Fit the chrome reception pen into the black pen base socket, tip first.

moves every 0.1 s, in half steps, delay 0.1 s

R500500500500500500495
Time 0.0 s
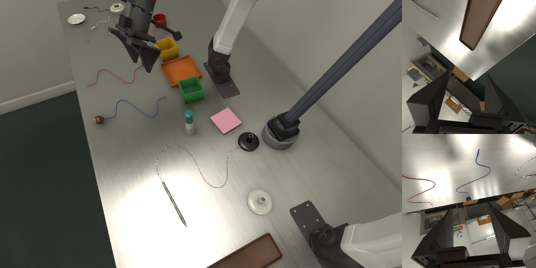C560 R451612372462579452568489428075 L516615217434575509542547422075

R502498488499498502500
R505498470499496504490
R508496448497490508500
R512494430492482510485
R516496425490474511500
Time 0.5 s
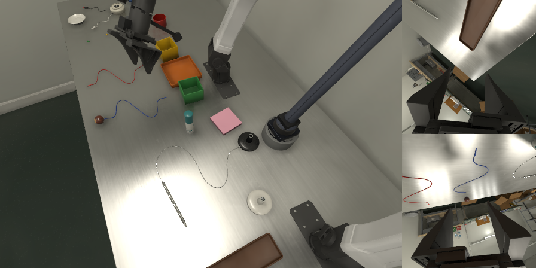C560 R452611368463578449572489431060 L516615217434575509542547422075

R517500423486466514495
R515508416483460513500
R517514406481452512494
R518516398481448512500
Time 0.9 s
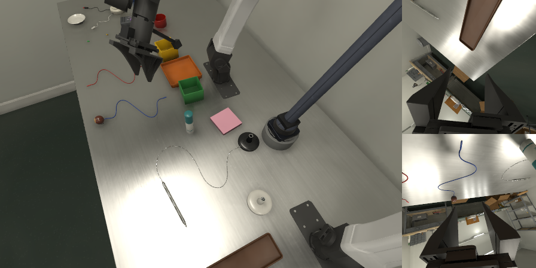C560 R454612357468574440582489443049 L516615217434575509542547422075

R518516390481444512495
R519514388481444512500
R519506388481444512495
R517502387482446515500
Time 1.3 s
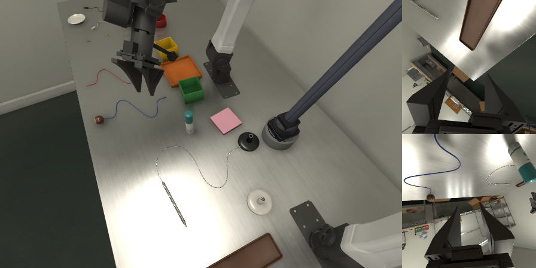C560 R458614342482568429594490466039 L516615217434575509542547422075

R516502385484446515495
R515502382486444514500
R511502381486444514500
R513504381489442513500
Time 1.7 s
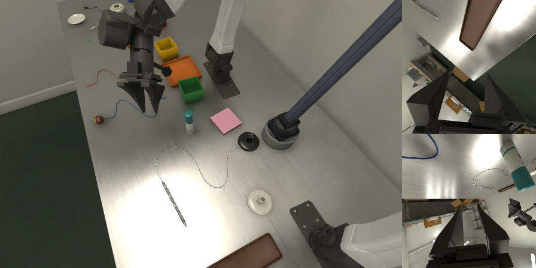C560 R462617327500565424599491492034 L516615217434575509542547422075

R522508387493442512500
R529512391496442511500
R530516394498442510500
R531520401503444510500
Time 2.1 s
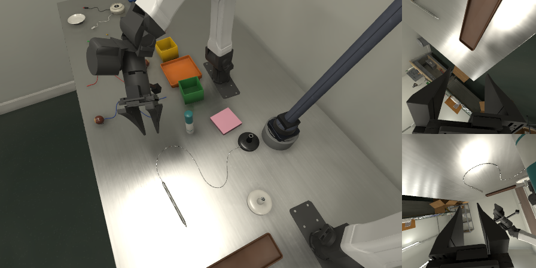C560 R465619311517564425598496519034 L516615217434575509542547422075

R531524407507444511500
R530526415509448510500
R528530423511454510500
R523530436511466510500
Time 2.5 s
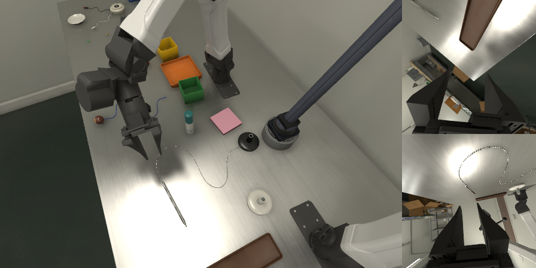C560 R468622297530566432592500540034 L516615217434575509542547422075

R516528450510480508500
R511524470
hold
hold
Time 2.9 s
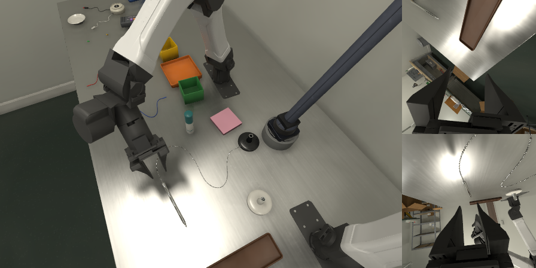C560 R472625288538569438585501553034 L516615217434575509542547422075

hold
R493508495504502501500
R498518493
R504530489504502499500
R515548476
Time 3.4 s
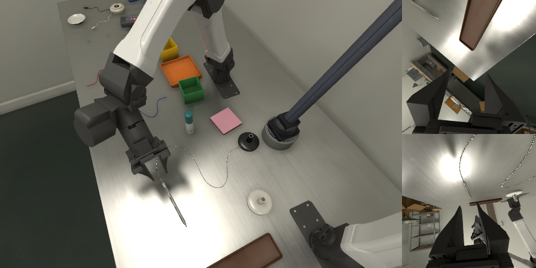C560 R472626288537570439585501553034 L516615217434575509542547422075

R526566463504500499500
R533582455506500500500
R533592456507500498493
R522588468
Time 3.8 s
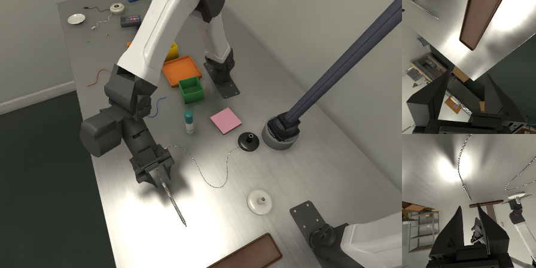C560 R476632282538570440584501555034 L516615217434575509542547422075

R509576482506504500500
R500558494506506502500
R496544499506506502500
R496544501506504502473
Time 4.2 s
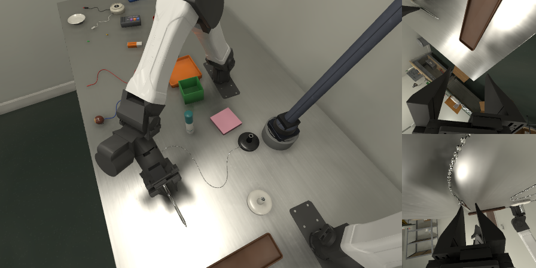C560 R479639280539571441584498554027 L516615217434575509542547422075

hold
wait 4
R505516515509502499500
R506488513506504500500
R504450508504506499500
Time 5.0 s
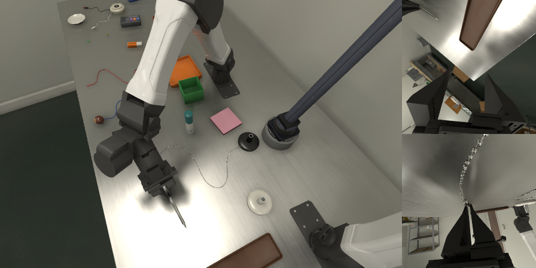C560 R477639278537570439584502553007 L516615217434575509542547422075

R505414504503510497500
R513392505509516488500
R518378502512522479500
R527390508519528471500
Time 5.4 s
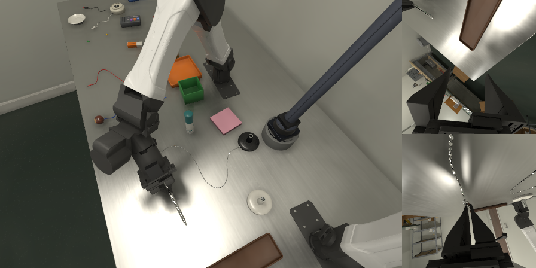C560 R478630278537570440587496549007 L516615217434575509542547422075

R539414522528530463500
R549436535535532455500
R555442541538532452500
R558438540538534452500
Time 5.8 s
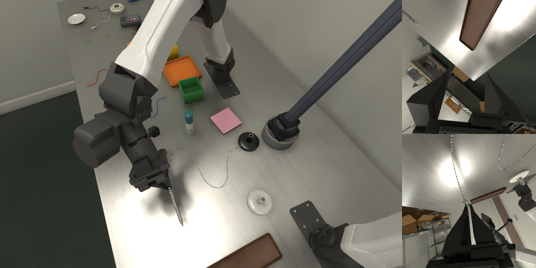C560 R481620280539572443591478535007 L516615217434575509542547422075

R560434539536534453500
R564434540536536453500
R568434541537536456500
R567432539536536458500
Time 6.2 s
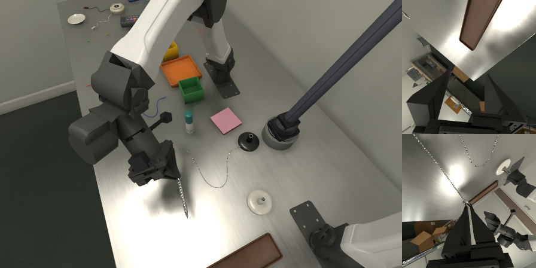C560 R487615286545573449589456515007 L516615217434575509542547422075

R566426534534536459500
R562426533533536461500
R562430535535538462500
R562438539539536463500
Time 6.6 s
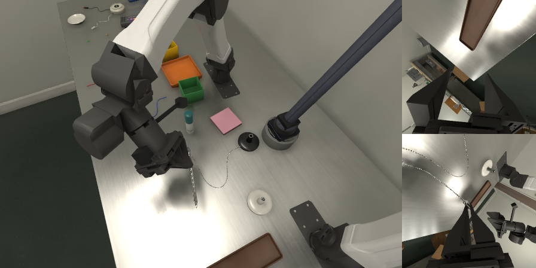C560 R493610290549574454582443495007 L516615217434575509542547422075

R562446541540536466500
R564446542540536466500
R565446545539538467500
R566450547542538466500
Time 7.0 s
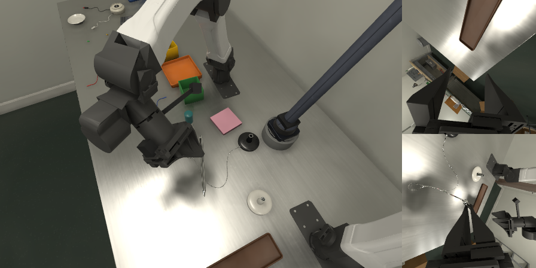C560 R501605295552575460569435468007 L516615217434575509542547422075

R568456548544538467500
R565462545544538467500
R563466544546540468500
R561468543545540469500
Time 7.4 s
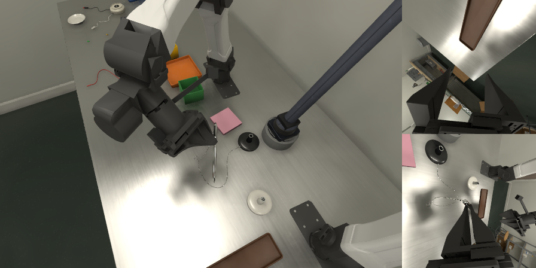C560 R508601301556576466554436445007 L516615217434575509542547422075

R561468543545540469500
R560468539546540472500
R559468536546540472500
R557470536548540473500
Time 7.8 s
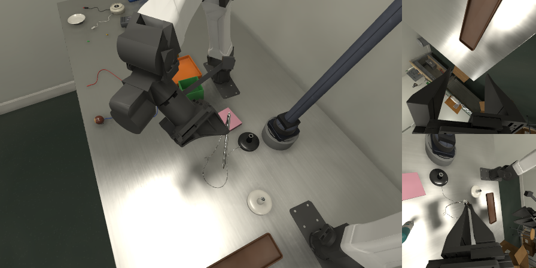C560 R515598307559576472536444425007 L516615217434575509542547422075

R555474535547540475500
R553476536547540475500
R554480534547540476500
R552482533549542477500
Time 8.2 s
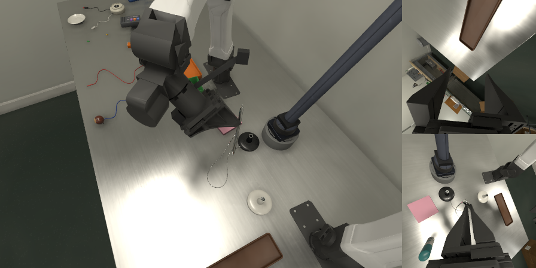C560 R521597311561576477520457412007 L516615217434575509542547422075

R551484531549542477500
R547486530550542480500
R546490527550540480500
R546496527545538482500
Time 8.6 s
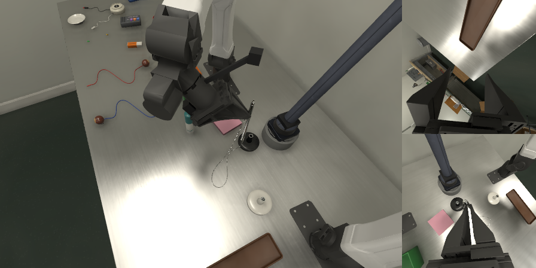C560 R528596316564575484499480402007 L516615217434575509542547422075

R547504528540536484500
R546512527530528487500
R539514521
R526510509
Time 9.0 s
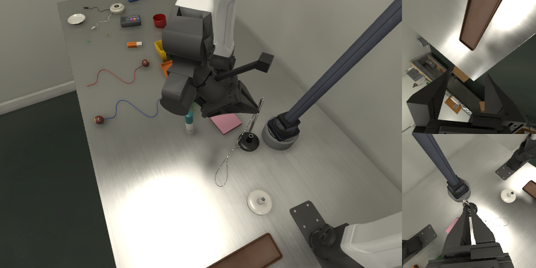C560 R534599321565575489486498401007 L516615217434575509542547422075

hold
hold
hold
hold
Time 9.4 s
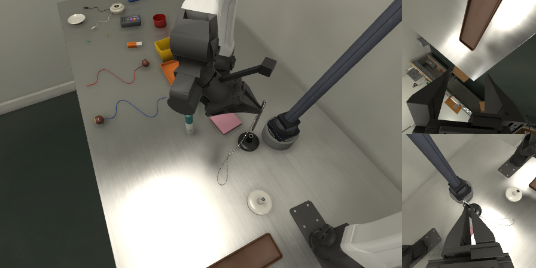C560 R535600321565575488483500402007 L516615217434575509542547422075

hold
R508492501
hold
hold
hold
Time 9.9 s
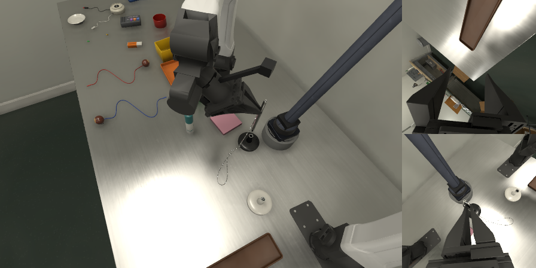C560 R534600321565575488482499402007 L516615217434575509542547422075

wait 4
R510498502499500496500
R512504502500500494500
R514516503502500494500
R514530503504500495500
R513540500
R510546497
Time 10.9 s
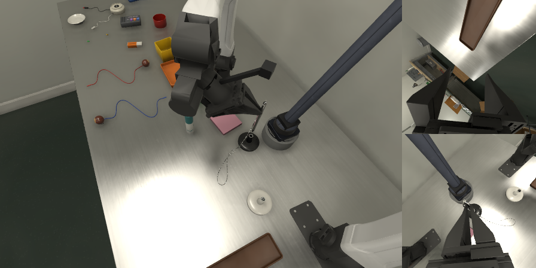C560 R535602322565575489483500401007 L516615217434575509542547422075

R508550495501500496500
R505552493
R505552491
R499560496
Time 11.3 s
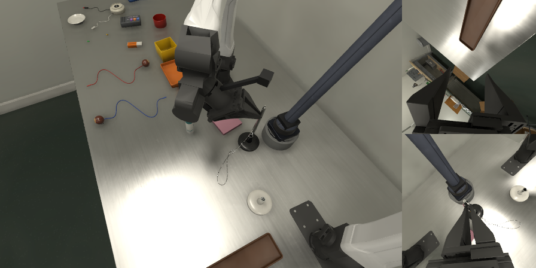C560 R537608322567573489483501401007 L516615217434575509542547422075

R498552495501500503500
R495540496498500506500
R495530496
hold
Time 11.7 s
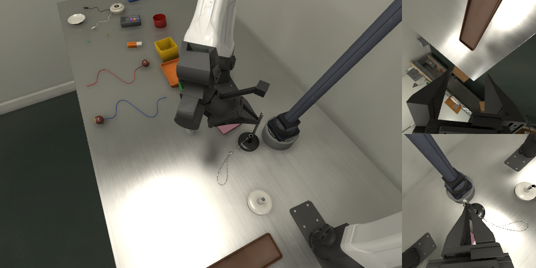C560 R537614322567573491483503401007 L516615217434575509542547422075

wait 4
R495506496
R494496498
R494482500
R492468499496500505500
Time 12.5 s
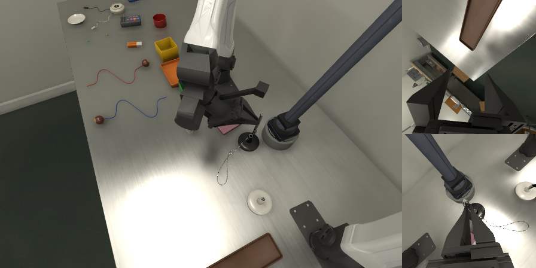C560 R537614322567573491483503402007 L516615217434575509542547422075

R492454499494500506500
R492442499
R492438499
R490442498492500505500
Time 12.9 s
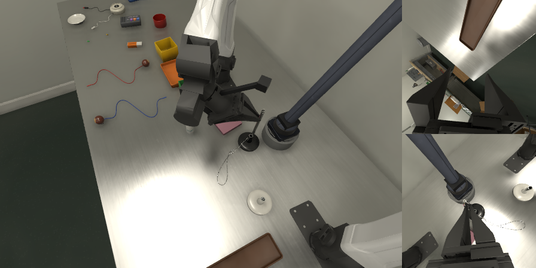C560 R536608322567574489483501402007 L516615217434575509542547422075

R488448498493498508500
R487458500
R490480498497498508500
R491502501501500504500
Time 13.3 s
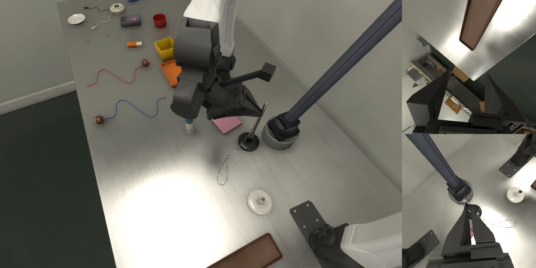C560 R535603321566574488483499401007 L516615217434575509542547422075

R493520502503500503500
R493528502
R493534502
R493534502
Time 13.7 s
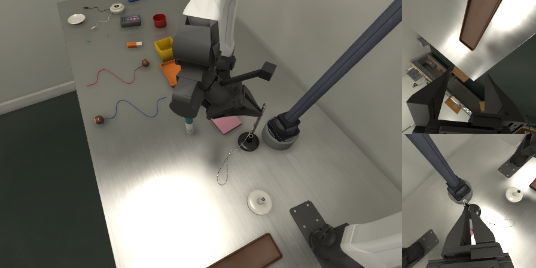C560 R535604321565575488483499401007 L516615217434575509542547422075

R494530500
hold
hold
hold
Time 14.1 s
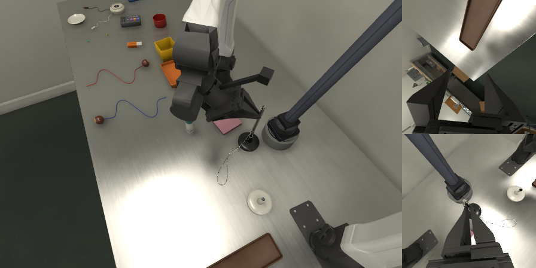C560 R535606321565575488483499401007 L516615217434575509542547422075

hold
R496518505
R495524507
R495532507
R495540507
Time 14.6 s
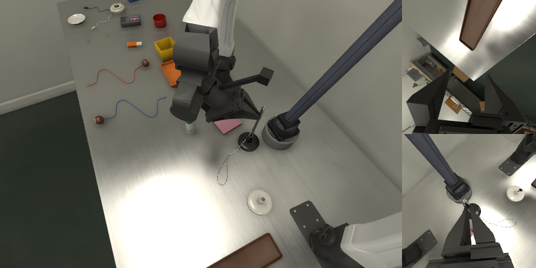C560 R535606321565575488483499401007 L516615217434575509542547422075

R496544505
R497548501
R497548501
R497548501
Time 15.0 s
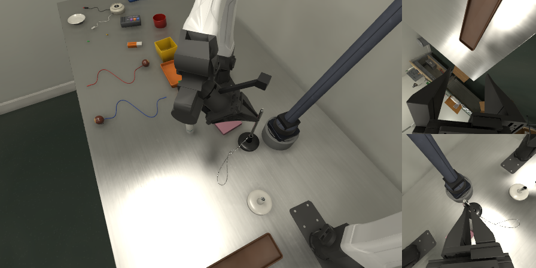C560 R535611321565575488483499401007 L516615217434575509542547422075

R496544501504498506500
R493538502
R493530502
hold
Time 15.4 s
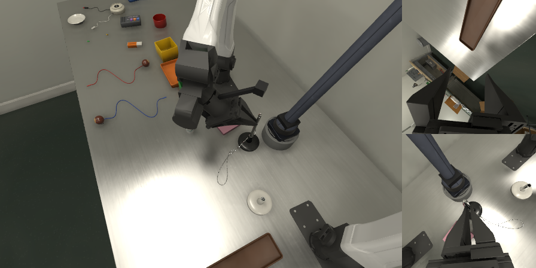C560 R535614321566575488483499401007 L516615217434575509542547422075

hold
hold
R494526504504498506521
hold
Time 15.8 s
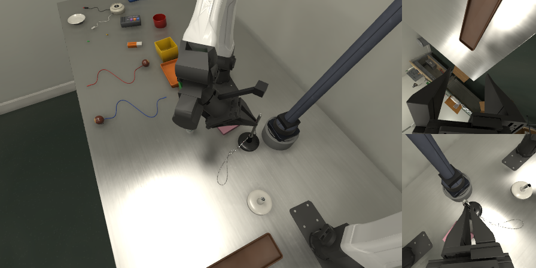C560 R535615321565575488483499401022 L516615217434575509542547422075

hold
hold
R496514505503500503504
R488504504
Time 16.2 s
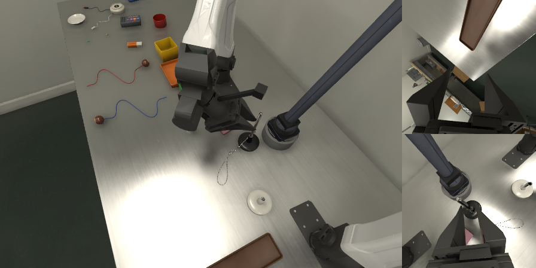C560 R534616321564576488483499401032 L516615217434575509542547422075

R480494503501498503500
R462478505502498501500
R447460504498500499500
R445436506495506496500
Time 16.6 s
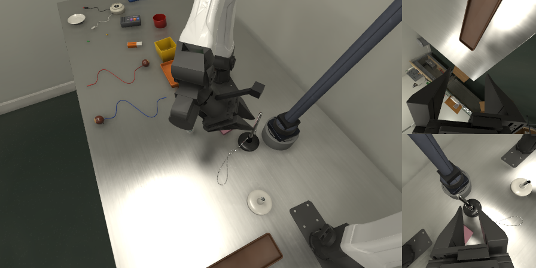C560 R532614321565575488482500402032 L516615217434575509542547422075

R452420510493512491513
R465412515495520485500
R474404514494528481524
R477392511490536480500
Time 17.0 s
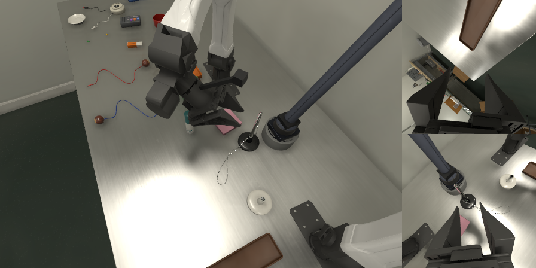C560 R523606321565574482475498403056 L516615217434575509542547422075

R478390507491538478515
R482396504492532480500
R484410503493522483500
R493434502
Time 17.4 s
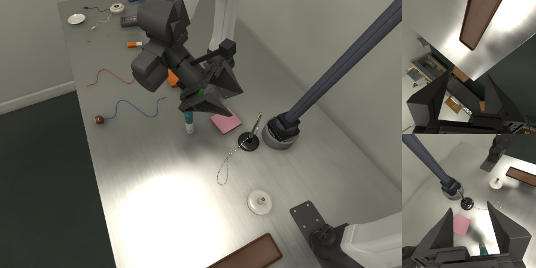C560 R519593323565568468459496409075 L516615217434575509542547422075

hold
hold
hold
hold
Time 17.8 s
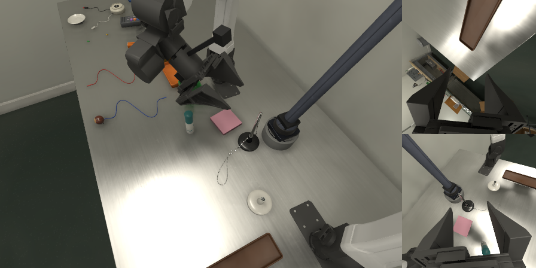C560 R519589323567566466456499410075 L516615217434575509542547422075

R499482497494502498500
hold
hold
hold
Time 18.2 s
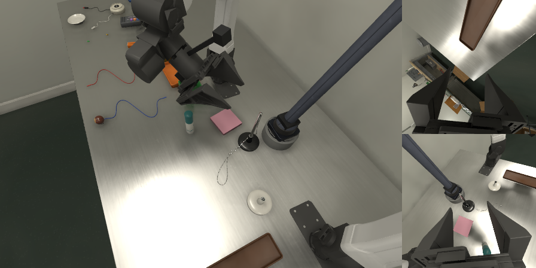C560 R519589324567566466456499410075 L516615217434575509542547422075

hold
hold
hold
hold
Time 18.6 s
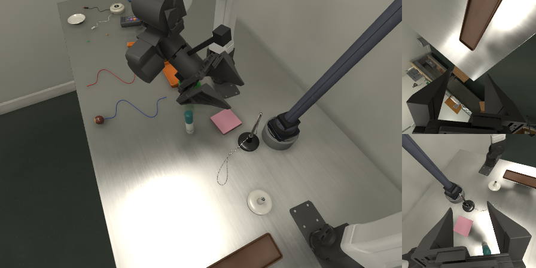C560 R519589324567566466456499410075 L516615217434575509542547422075

done
